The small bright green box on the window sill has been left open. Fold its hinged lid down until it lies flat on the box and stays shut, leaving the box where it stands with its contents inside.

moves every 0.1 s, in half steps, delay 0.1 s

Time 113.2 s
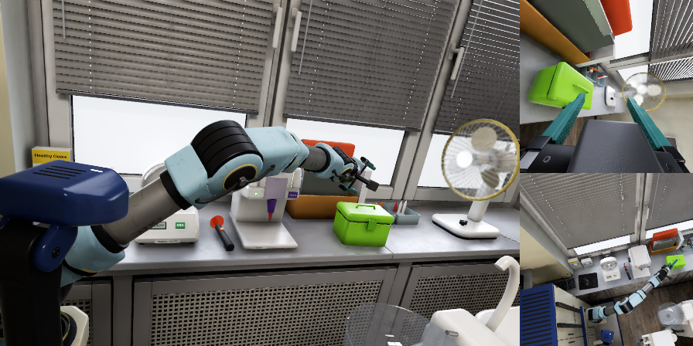C516 R588559491559532574544410504080e487528380

done
